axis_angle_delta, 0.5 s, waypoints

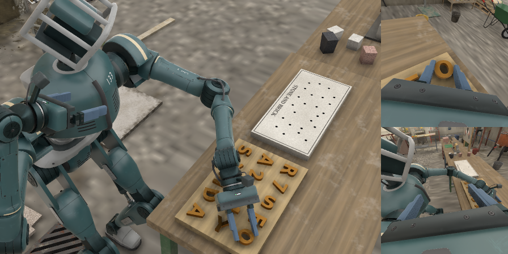R 279 -163 375, 2 93 -38, 99 3 13, 110. L 676 -25 24, 66 -51 -54, -62 -79 -1, 44. Base. Camera 928 -624 1020, -43 58 -69, 80 60 1

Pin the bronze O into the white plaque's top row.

right position: 0.0 0.0 0.0
left position: -0.6 6.3 3.4; rotation: 0.05 -0.05 1.00 2.3; gripper: 3.4
